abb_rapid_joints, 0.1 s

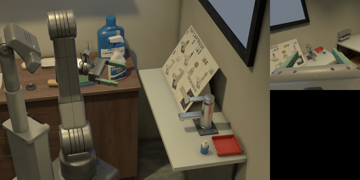R joints -52 25 121 -64 100 -23, 390 55 1162, 42 -90 -9, -91 -40 -12, 110. Torso joints 488. Base. Camera -775 -910 2183, 65 49 -59, 61 -79 1
MoveAbsJ [-51.8,25.4,120.8,-64.1,100.0,-23.2], vmax, fine, tool0;
g_MoveTo 110.0;
Set_torso [487.9];
Set_base [0.0,0.0,0.0];

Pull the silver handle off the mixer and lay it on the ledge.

MoveAbsJ [-44.0,21.0,122.4,-68.6,90.4,-29.8], vmax, fine, tool0;
Set_base [0.1,-0.1,0.0];
